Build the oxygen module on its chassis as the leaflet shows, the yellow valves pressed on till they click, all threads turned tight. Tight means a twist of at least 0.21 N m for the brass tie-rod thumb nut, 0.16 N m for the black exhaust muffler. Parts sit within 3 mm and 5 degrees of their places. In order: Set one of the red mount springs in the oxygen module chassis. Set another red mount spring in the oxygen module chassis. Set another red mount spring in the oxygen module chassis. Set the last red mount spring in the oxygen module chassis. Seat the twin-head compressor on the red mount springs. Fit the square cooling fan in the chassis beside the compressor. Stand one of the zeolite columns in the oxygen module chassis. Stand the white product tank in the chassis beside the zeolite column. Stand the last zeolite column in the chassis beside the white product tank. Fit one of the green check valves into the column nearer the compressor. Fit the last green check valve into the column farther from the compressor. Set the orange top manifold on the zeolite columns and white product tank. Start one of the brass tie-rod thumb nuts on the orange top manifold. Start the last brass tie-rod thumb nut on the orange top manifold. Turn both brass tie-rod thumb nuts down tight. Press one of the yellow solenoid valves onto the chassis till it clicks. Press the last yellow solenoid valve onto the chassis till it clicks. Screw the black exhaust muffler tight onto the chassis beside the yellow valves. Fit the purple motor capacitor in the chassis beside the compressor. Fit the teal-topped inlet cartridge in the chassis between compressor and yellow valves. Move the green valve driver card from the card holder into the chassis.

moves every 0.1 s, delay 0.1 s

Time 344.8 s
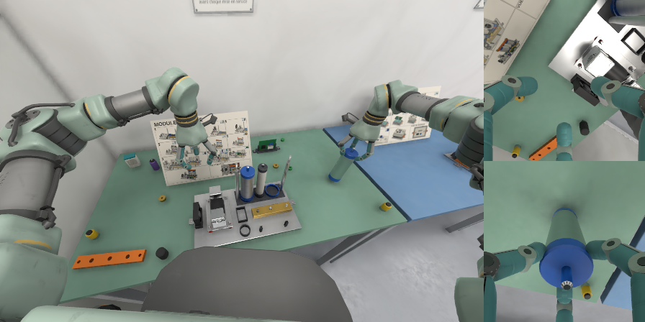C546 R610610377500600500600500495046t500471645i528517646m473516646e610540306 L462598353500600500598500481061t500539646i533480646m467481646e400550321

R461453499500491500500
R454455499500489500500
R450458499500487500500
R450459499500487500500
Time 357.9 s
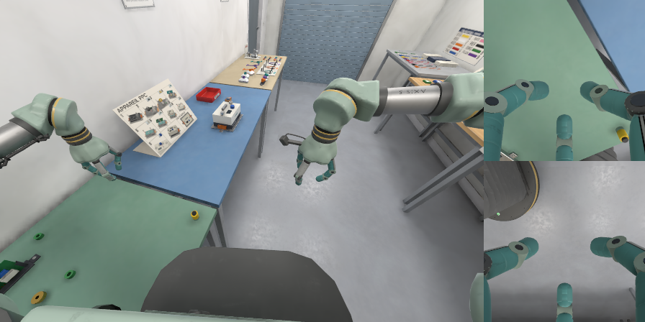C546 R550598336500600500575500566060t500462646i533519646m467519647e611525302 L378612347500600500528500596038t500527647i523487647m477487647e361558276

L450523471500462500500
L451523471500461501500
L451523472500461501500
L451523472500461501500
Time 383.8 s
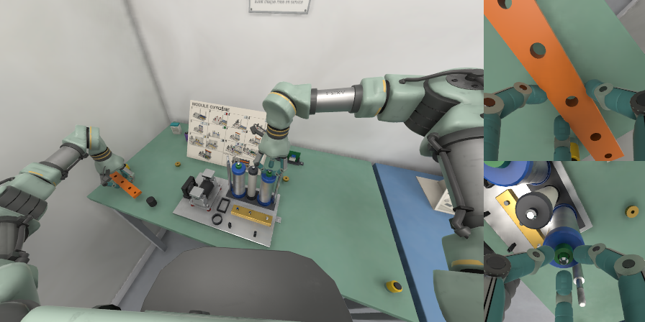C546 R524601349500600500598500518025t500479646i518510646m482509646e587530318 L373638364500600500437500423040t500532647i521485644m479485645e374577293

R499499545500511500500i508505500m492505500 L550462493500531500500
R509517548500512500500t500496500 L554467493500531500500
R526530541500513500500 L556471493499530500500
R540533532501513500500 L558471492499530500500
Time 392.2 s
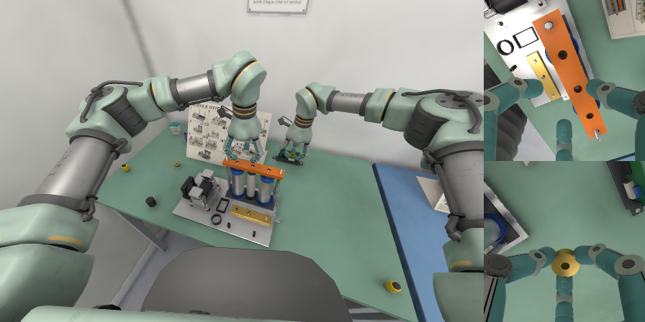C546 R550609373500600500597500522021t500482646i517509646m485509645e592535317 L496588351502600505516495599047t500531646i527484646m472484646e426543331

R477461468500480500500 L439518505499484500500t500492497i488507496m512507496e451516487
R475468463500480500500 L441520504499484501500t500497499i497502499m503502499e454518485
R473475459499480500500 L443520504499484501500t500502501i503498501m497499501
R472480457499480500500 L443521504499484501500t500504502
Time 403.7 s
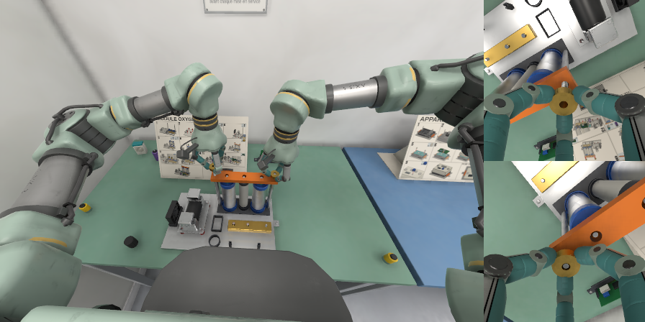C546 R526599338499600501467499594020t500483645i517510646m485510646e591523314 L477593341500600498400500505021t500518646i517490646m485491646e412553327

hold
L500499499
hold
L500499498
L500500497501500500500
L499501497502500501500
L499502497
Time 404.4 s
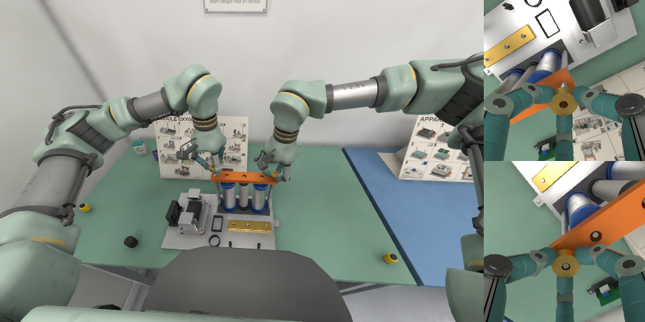C546 R526599338499600501467499594021t500482645i517510646m485510646e591523314 L477594341499600499400499505021t500518646i517490646m485491646e412553327

L500502498
L500503498
L500505499
L500510499
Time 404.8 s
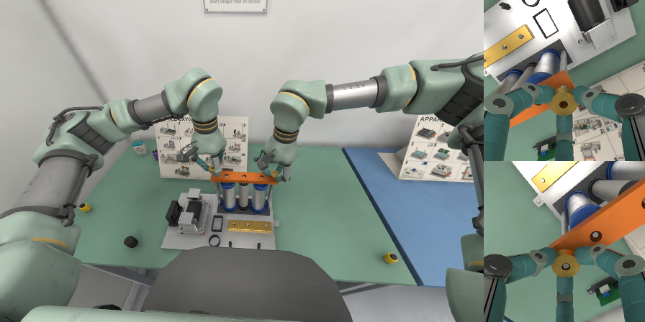C546 R526599338499600501467499594021t500482645i517510646m485510646e591523314 L477595341499600499400499505021t500518646i517490646m485491646e412554327

L501512499
L500511498
hold
hold
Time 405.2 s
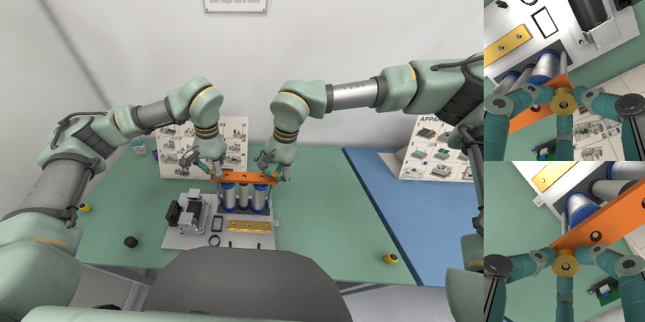C546 R526599338499600501467499594021t500482645i517510646m485510646e591523314 L477599341499600500400499505021t500518646i516490646m484491646e411557326

hold
R500500499500523500500 L500499498500523500500m519511489
R500500499500545500500 L500499499500546499500
R500500499500560500500 L501499499500561499500
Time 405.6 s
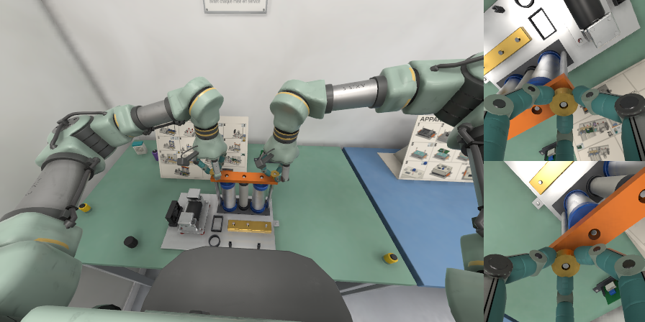C546 R526599338500600501492499600021t500482645i517510646m485510646e591524314 L477599341499600500405499530021t500518646i516489646m484491646e411555326

R500500499499563500500 L501499499500563499500
R500500500499565500500 L500499499500563500500
R500500500500565500500 L500499499500563500500
R500500500500565500500 L500499499500563500500
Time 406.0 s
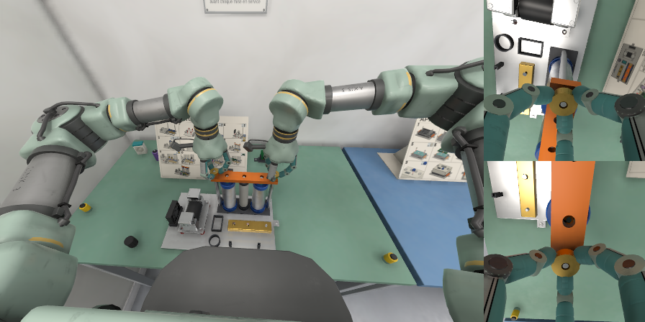C546 R526599338500600500567500574021t500482646i517509646m485509646e591527315 L477599341500600500457500590021t500518646i516489646m484491646e410548326

R500500500500564500500t501512494i480490488 L500499499500564500500
R500500500500564500500 L500499499500564500500
R501499500500564500500 L500499499500563500500e500490499
R501499501500564500500 L500499499500563500500
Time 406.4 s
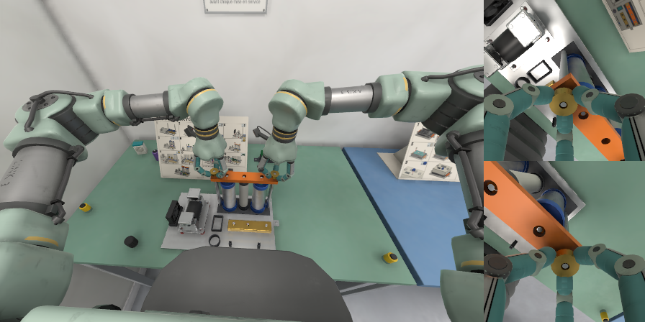C546 R526599338500600500600500502021t500482646i516509645m485509646e592530316 L477599341500600500537500593021t500518646i516489645m484491646e409543325

R501499501500564500500 L500499499500563500500i484513490m519510489
R501499501501564500500 L500499499501564500500
R502499500501564500500 L500499499501564500500
R502499500500564500500 L500499499500563500500
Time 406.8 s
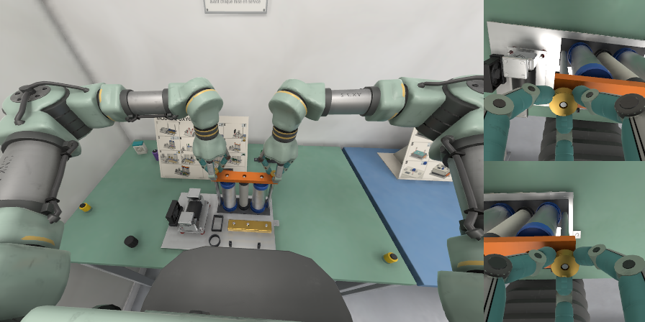C546 R526599338500600500569500428021t500482645i516510645m484509646e593534317 L477599341500600501593499536021t500518646i516490646m484491646e409538325

R502499500500564500500 L500499499500563500500
R502499500500564500500 L501499500500563500500
R502499500500563500500 L501499499501564500500
R503499500500563500500 L501499499501563501500
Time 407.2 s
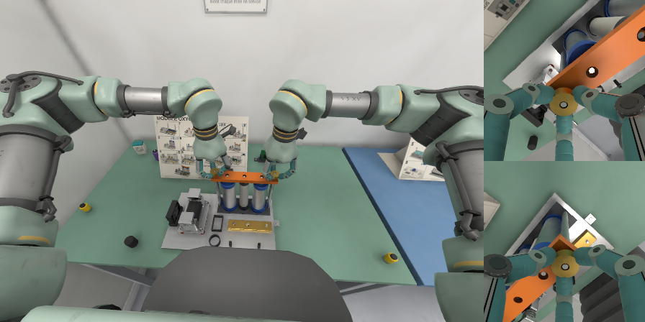C546 R526599338500600500494500400021t500482645i516510645m484509646e594538317 L477599341501600500590500457021t500518646i516490646m484491646e409533324

R503499499500564500500 L501499499501563501500
R503499499500564500500t501511495i482489489 L501499499500564501500
R502499499500564500500 L501499499500564500500
R502498499500564500500 L501499499500564500500
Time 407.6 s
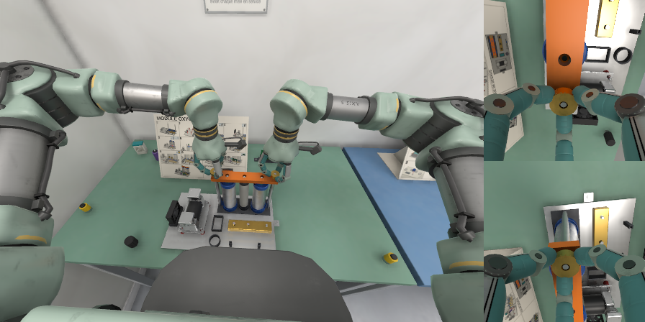C546 R527599338499600500423500436021t500482645i516510645m484510646e594544318 L477599341500600500530500405021t500518646i517490646m485491646e410529323

R502498498500564500500 L501499499500560500500
R502498498500564500500 L501499499500541500500
R502498498500560500500
R502498498500541500500
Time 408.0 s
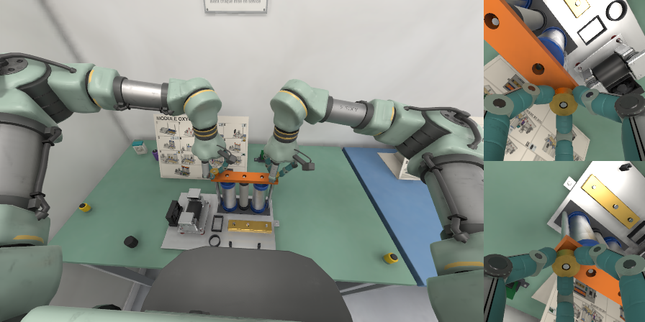C546 R527599338500600500401500512021t500483645i517510645m485510646e594549318 L477599341501600500475500403021t500518646i517490646m485491646e410527322

hold
hold
hold
R501498499500475500500t501508497i485492493m513493494 L502499499500476500500t500489495i488509493m514508492
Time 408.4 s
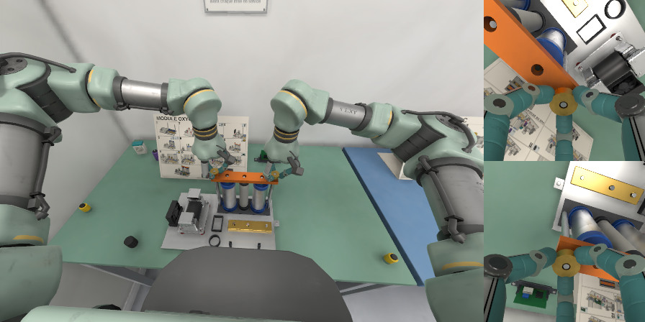C546 R527599338500600500404500529021t500483645i517510645m485510646e594550318 L477599341501600500475500403021t500518646i517490646m485491646e410527322

R500498499500450500500t500503499i495497498m505498498 L502499499500451500500t500496498i496503498m505503498
R500498499500434500500t500499500i501500500m500501500 L502499499500434500500t500501500i500499500m499500500
R500499499500431500500t500498500i502500500m499502500 L502499499500431500500t500502500i501498500m498499500
R501499499500431500500t500497500i503501500m498502500 L501499499500431500500t500503500i503498500m498499500
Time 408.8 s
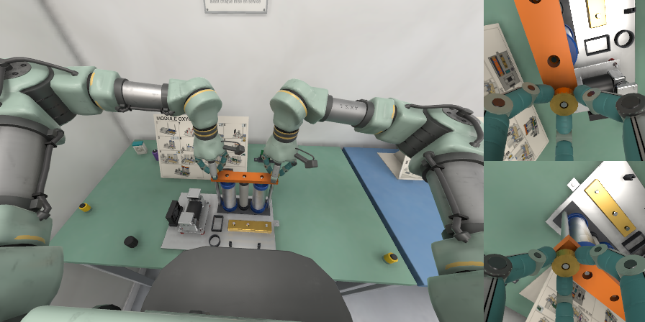C546 R526599338500600500409500458025t500481646i518511646m482510646e594545318 L477599341500600500544500410025t500520647i518489646m483489647e410530323

R501499498500431500500t500496500i504501500m498503500 L501499499500431500500t500503500i504498500m497499500e500516504
R500498498501432500500t500495500i505502500m496503499 L500499499500431500500t500506500i504498501m494497500
R500498498501431500500t500496501i503501501m496502500 L500499499500431500500t500505500
R500498499501431500500t500497500 L499499498500431500500
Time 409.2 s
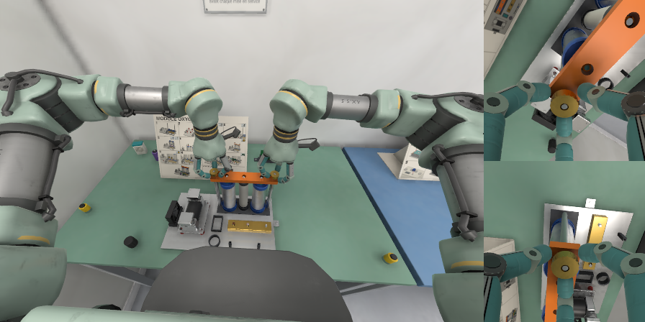C546 R526599338500600500475500403035t500475646i523513646m479514646e594539317 L477599341500600500598500478035t500526647i522487646m478487647e409535324

R500498499500431499500t500498500 L500499498500431500500i501499500
R500498499500432499500t500499500 L500499498500431500500
R500499498500432500500 L500499499500431500500i501500500
R500499498500431500500t500499501 L500498499500431500500
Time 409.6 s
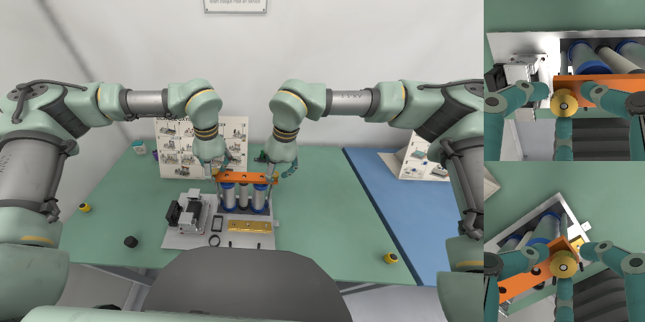C546 R526599338500600500559500420037t500474646i523513647m477514646e593533316 L477599341500600500578500562038t500527647i523486647m476486647e409540324

R500499498500431500500 L500498499500431500500
R500498499500431500500 L500499499500431500500
R500498499500431500500 L500499498500432500500
R500498499500431500500 L500499498500432500500e504520503
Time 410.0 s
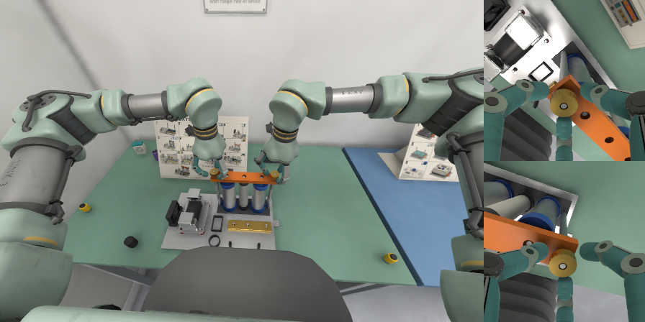C546 R526599338500600500600500496038t500473647i523513647m477514646e592529315 L477599341500600500501500600038t500527647i523487647m476486647e409545325

R500499499500431500500 L501499499500431500500
R500499499500431500500 L500499499500431500500
R500499499500431500500t500505500i496498500m503498501 L500499499500431500500t500496500i497502500m504503500
R501498498500432500500t500506500i495497500m503497501 L500499498500432500500t500495500i496502500m505503500
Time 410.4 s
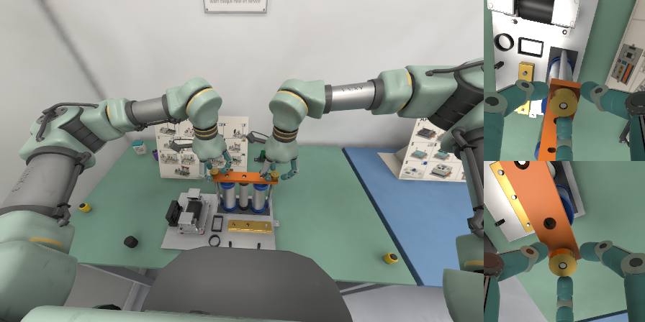C546 R526599338500600500566500575036t500474647i522513647m478514647e591525315 L477599341500600500423500564036t500526647i523487647m477487647e409552326

R501498498500432500500t500506500i495497500m504497500 L501499498500432500500t500495500i496502500m505503500
R500499498500431500500t500506500i495497500m505496500 L501498498500431500500t500495500i496502500m505503500
R500499499500439500500t500503499i496498498m505497498 L501498499500439500500t500495500i496502500m504503500
R500499499500480500500t500508496i490493494m510494495 L500499499500481500500t500498499i497502499m503502498
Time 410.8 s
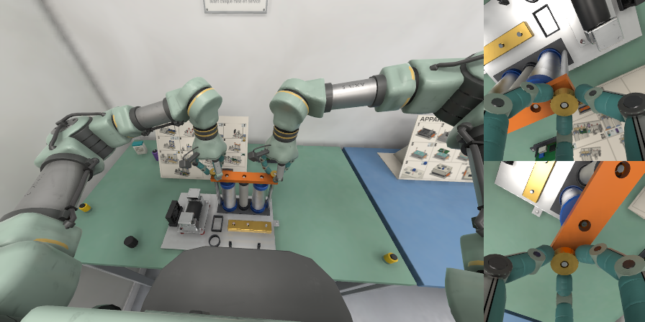C546 R526599338500600500486500599024t500480647i518511647m483510647e591523314 L477599341500600500402500483025t500520647i518489647m483490647e411558326

R501499499500527500500t500513493i484489490m515491491 L500499499500527500500t500493497i491505496m509506495
R501499499500558500500m514492492 L500499499500558500500t500488494i485509491m516510491e496487499
R500498499500568500500t500510496i488492494m509494495 L500499499500567500500t500488494i484510491m516509491
R500498499500569500500t500510495i486492493m509493494 L500498499501569500500t500491496i489508494m512507494
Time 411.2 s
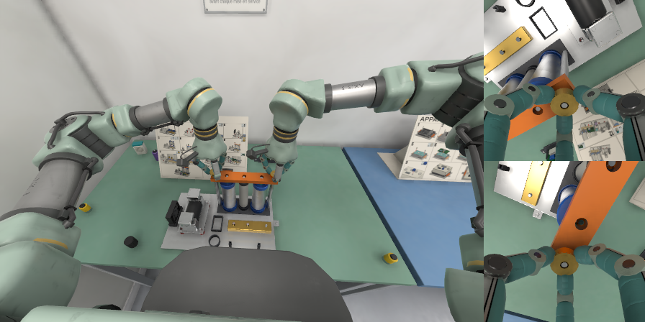C546 R526599338500600500537500593021t500481646i517509646m486509645e591525315 L477600341500600500406500534021t500519646i516490646m484491646e410555326

R500498499501569500500t500512495i484491492m511491494e502513503 L500498499501569500500t500490495i488509493m513508493
R500498499501569500500t500514493i483490490m513491492 L500498499501569500500t500488495i486511492m515509492
R500498499501569500500t500515493i483490490m514491492 L500498499500569500500t500487493i484512490m517510490
R500498499500569501500 L500498499500569501500
